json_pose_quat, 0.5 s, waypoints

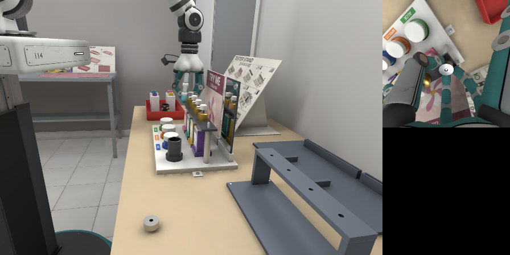R 505 228 127, 0 0 -100, 96 27 0, 23, tips 0 -19 147, 113 -37 129, 12 16 147, -11 15 146, -111 -36 131. Base. Camera 568 -597 299, -5 94 -33, 100 7 3
{"arm": {"position": [0.505, 0.228, 0.127], "rotation": [0.000, -0.604, -0.797, 0.000], "gripper": 0.023, "thumb": [0.000, -0.019, 0.147], "index": [0.113, -0.037, 0.129], "middle": [0.012, 0.016, 0.147], "ring": [-0.011, 0.015, 0.146], "little": [-0.111, -0.036, 0.131]}, "base": [0.000, 0.000, 0.000]}

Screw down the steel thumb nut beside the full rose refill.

{"arm": {"rotation": [0.001, -0.638, -0.770, 0.001], "gripper": 0.006, "thumb": [0.000, 0.003, 0.134], "index": [0.101, -0.032, 0.139], "middle": [0.000, 0.000, 0.136], "ring": [-0.001, 0.001, 0.137], "little": [-0.099, -0.032, 0.140]}}
